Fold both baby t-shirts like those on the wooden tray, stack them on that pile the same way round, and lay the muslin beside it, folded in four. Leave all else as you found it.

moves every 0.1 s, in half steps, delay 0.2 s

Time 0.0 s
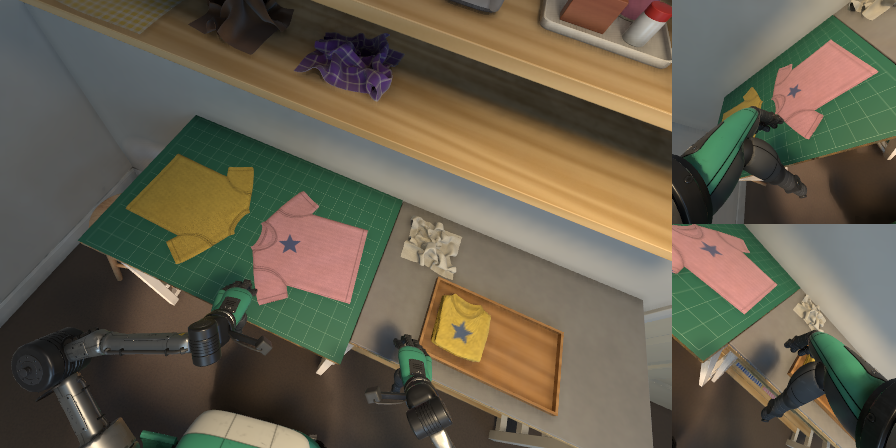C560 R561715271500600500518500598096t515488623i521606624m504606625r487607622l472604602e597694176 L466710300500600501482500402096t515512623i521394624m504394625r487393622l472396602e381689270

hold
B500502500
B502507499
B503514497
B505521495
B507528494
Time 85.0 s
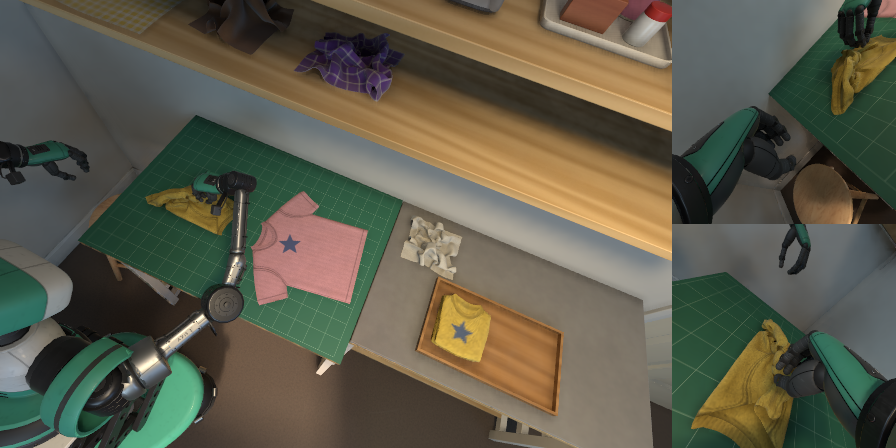C560 R419734396479597508409478536005t515537624i521557625m504557626r487558622l473558609e449721309 L331719402508599511436514424024t515472624i521433625m504433625r488433622l473431609e239709348

R491500492497504491500t500497500i500503500m500503500r500503500l500504500 L564512496495490504500t500501500i500499500m499500500l500501500
R489498491497502491500t500492500i500508500m500508500r500508500l500508500 L567514496498490503500t500499500i500500501m500500501
R490500489497504491500t500497500i500502500m500502500r500502500l500503500 L567516496496490502500t499507502i500497501e558484540
R490502489495504490500t500495500i500504500m500504500r500504500l500505500 L567518496495492504500
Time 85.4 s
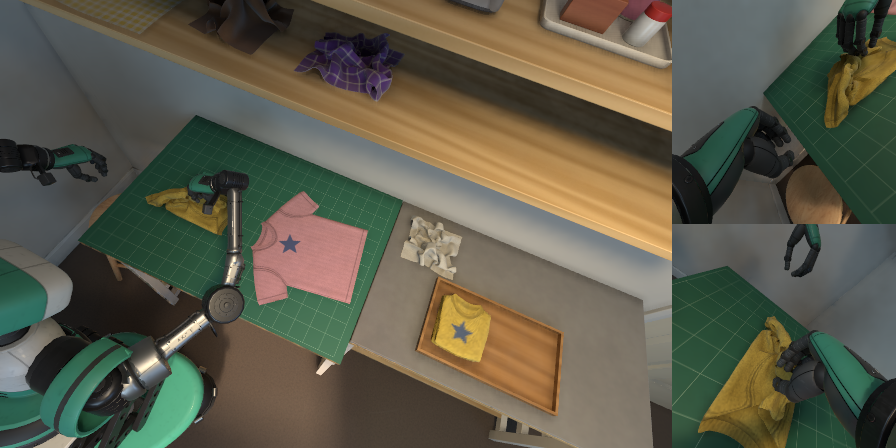C560 R417734395486599506409485538017t515531624i521563625m504563625r487564622l473565609e450721308 L345721402505600507441509419017t516467623i521436625m504435625r488434622l473432609e249707358

R489504488496504488500m500502500 L566518498495492504500
R486508489496504488500 L564520496496492502500
R488514490495506490500 L563522495496490502500
R489516491495504492500 L565526495496490502500
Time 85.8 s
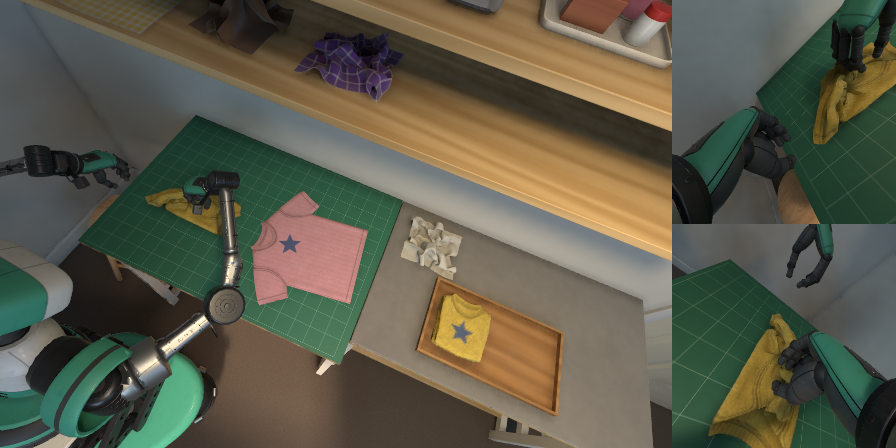C560 R415735392495600503409494541027t515526624i521568625m504568626r487568622l473571609e451720307 L359725401502600504446504416022t515471624i521434625m504435626r488434622l472432609e262704367

R494518494496502495500 L563530495496492502500
R498518496 L555534495496494502500e552496515
R498518499 L541536496499496502500
R500516500 L524536496
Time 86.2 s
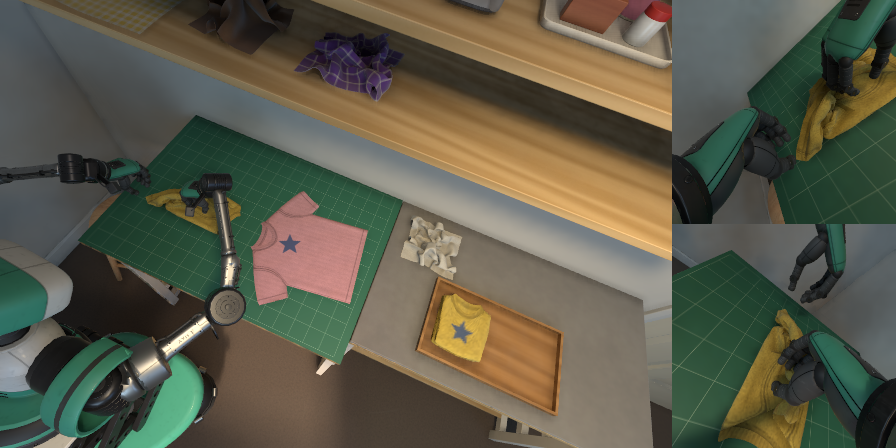C560 R414739391500600500410500544027t515525624i521568625m504568626r487568622l473571609e452721306 L372731400500600500452500412022t515471625i521434625m504435626r488434622l472432609e276704372

R500516500 L509538497
R498514499 L504538498
R498510499 L500532500
R501506498 L500518500
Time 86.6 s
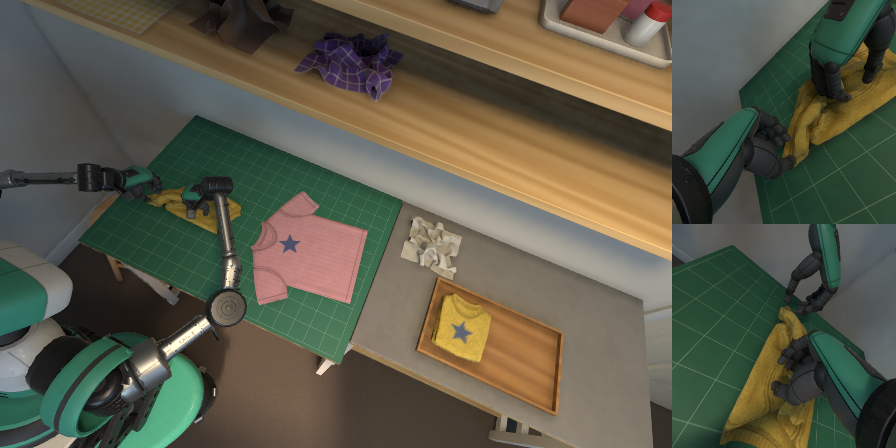C560 R414743391500600500410500544027t515525624i521568625m504568626r487568622l473571609e452722306 L377740399500600500453500412022t515471625i521434625m504435626r488434622l472432609e281705373

hold
hold
Rr501501500
hold
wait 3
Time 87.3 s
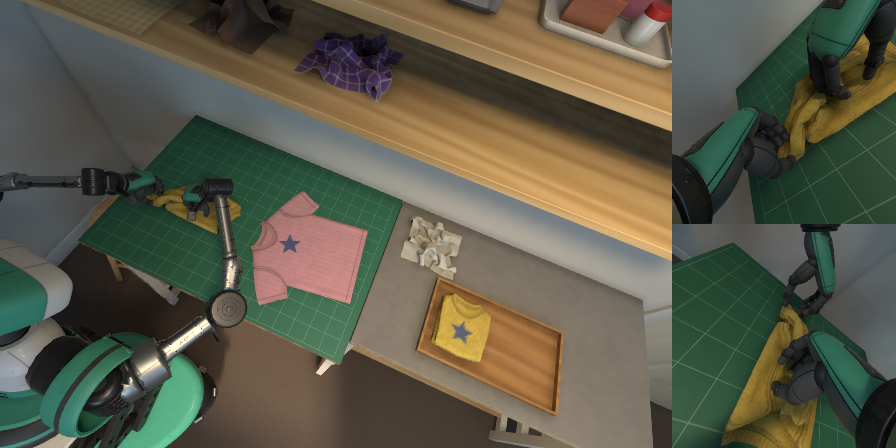C560 R414744390500600500410500544028t515525624i521568625m504568626r488569621l473571609e452723305 L377743400500600500453500412022t515471625i521434625m504435626r488434622l472432609e280708374

L499500497
Rr499500500 L499502497
R500502500 L500502500
L500502500
L500504500
R498502499
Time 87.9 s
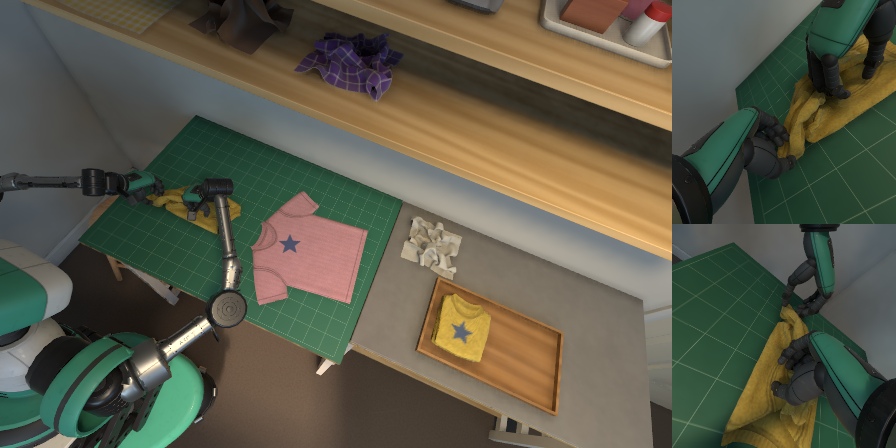C560 R414744390500600500410500544028t515525624i521568625m504568626r487569621l473571609e452723306 L377743399500600500453500412022t515471625i521434625m504435626r488434622l472432609e280708374

L500502500
L500502500
L500504500
R500502500 L500504500
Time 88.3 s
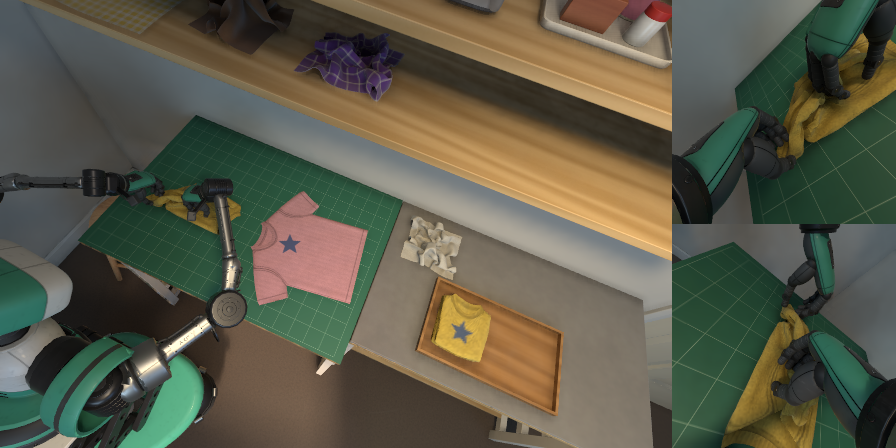C560 R414745390500600500410500544028t515525624i521568625m504568626r487569621l473571609e452724305 L377744399500600500453500412022t515471625i521434625m504435626r488434622l472432609e280708374

hold
R500502500 L498502499
L498502499
R500502500 L500504500
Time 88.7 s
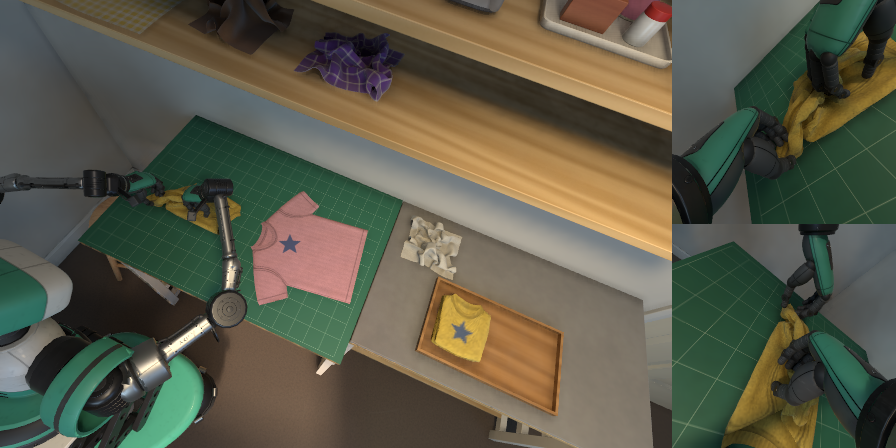C560 R414745391500600500410500544028t515525624i521568625m504568626r487569621l473571609e452724305 L377745399500600500453500412022t515471625i521434625m504435626r488434622l472432609e280708374

Rr501499501
hold
hold
Rr500499500
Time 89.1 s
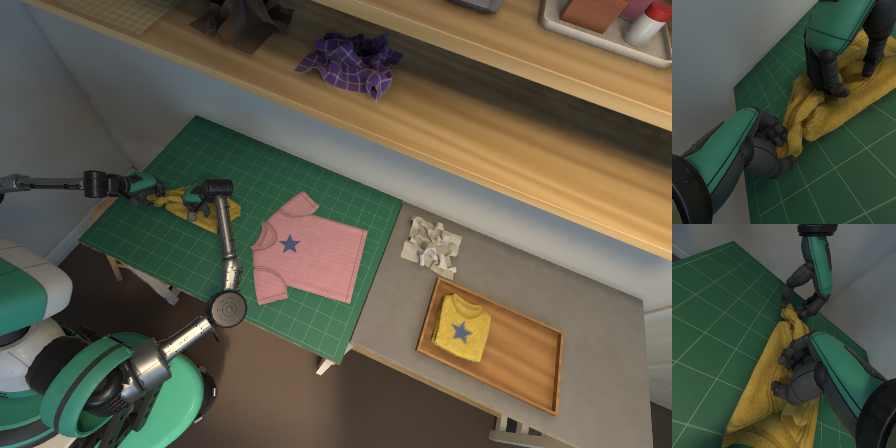C560 R414745391500600500410500544028t515525624i521568625m504568626r488569622l473571609e452724305 L377746399500600500453500412022t515471625i521434625m504435626r488434622l472432609e280709374

hold
R501502498 L500500500
L500504500
R500502500r499500499 L500506500
R500504500 L501506498
L501506498
L500506500
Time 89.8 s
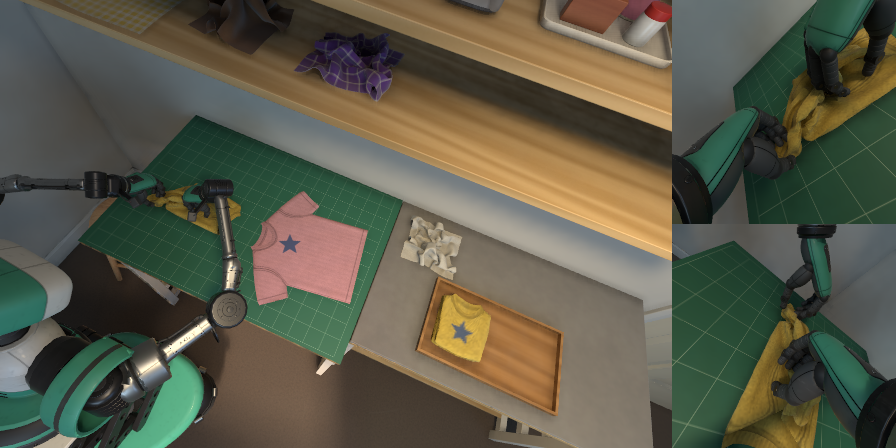C560 R414745391499600500410500544028t515525624i521568625m504568626r487569622l473571609e452724305 L377746400500600500453500412022t515471625i521434625m504435626r488434622l472432609e280709374

Rr500499500 L500506500
R500502500 L500506500
hold
L498504499
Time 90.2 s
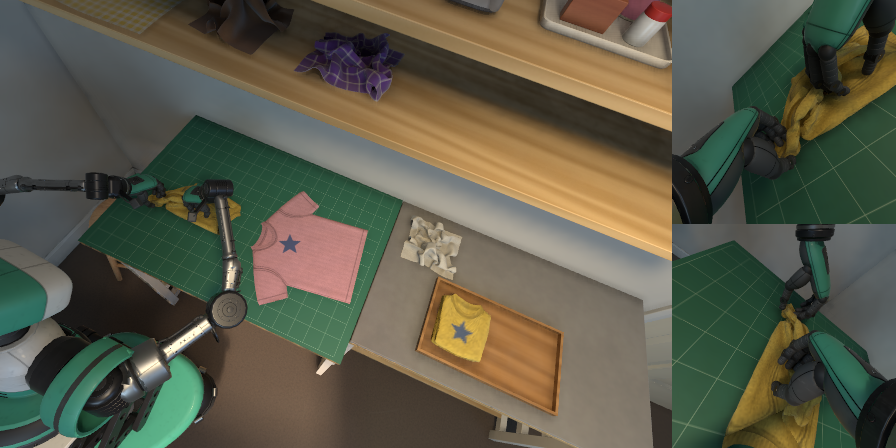C560 R414746390499600500410500544028t515525624i521568625m504568626r487569621l473571609e452724305 L377748399500600500453500412022t515471625i521434625m504435626r488434622l472432609e280710374

hold
R500504500r501499500 Li500501500
hold
Rr501499501
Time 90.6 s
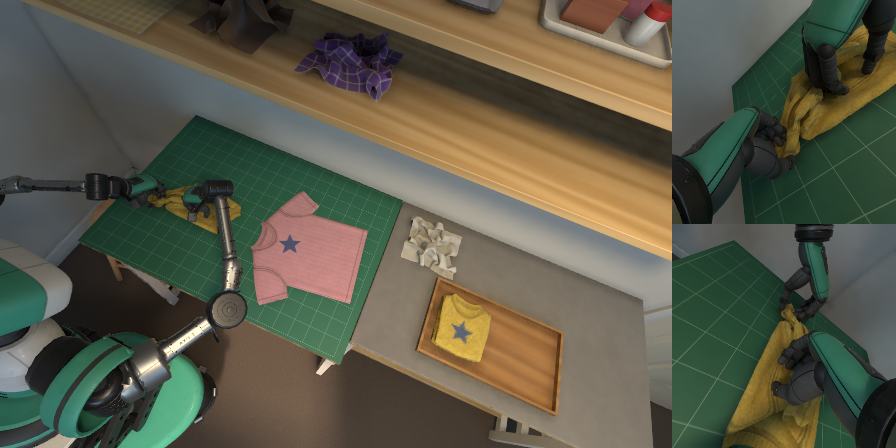C560 R414746390499600500410500544028t515525624i521568625m504568625r487569621l473571609e452724305 L377748399500600501453501412022t515471625i521434625m504435626r488434622l472432609e280710374

L500504500
Rr500499501
Rm500501500
R502502501
hold
Rr499500500 Lm499499499
hold
R499502497498502499500r499500499 L499502502499502502500
R494502494498508499500 L496502502499506502500
R490502489500512500500 L494504506498512499500m501500501
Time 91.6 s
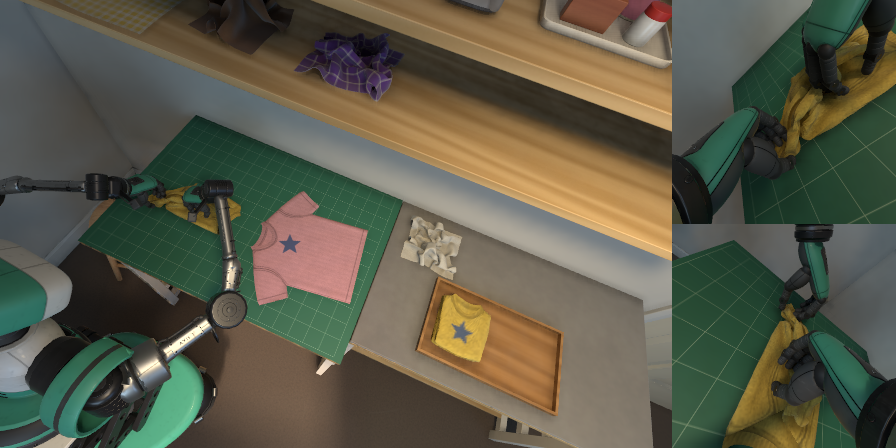C560 R414746390499600500410499544028t515525624i521568625m504569625r487569622l473571609e452724305 L377748399500600501453501412022t515472625i521435625m503434624r488434622l472432609e280710374

R489502488500516500500 L491504506498514499500
R487502487500516500500r501500500 L491502506500516500500
R485502486500516500500 L493502507500516500500
R485502486500518500500i500501500r501500501 L492502509499518502500
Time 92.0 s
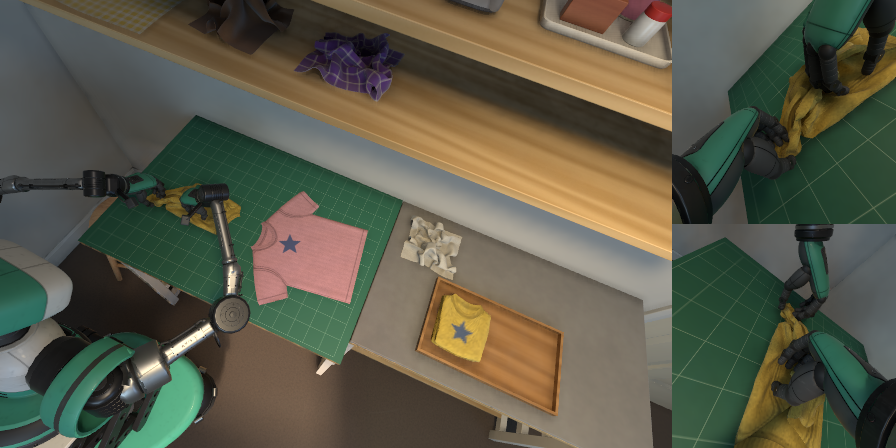C560 R412746388500600500414500552028t515525624i521568625m504569625r487569621l473571609e454725303 L376748400500600500445500416022t515472625i521435625m504435625r488434622l472432609e278711373

R484502485498518499500 L492502509499518502500
R484502485498518499500 L492504509500520500500
R482502484500520500500m500499500 L495504508500520500500i500499500
R480502482500522500500 L495502508500520500500m499499501
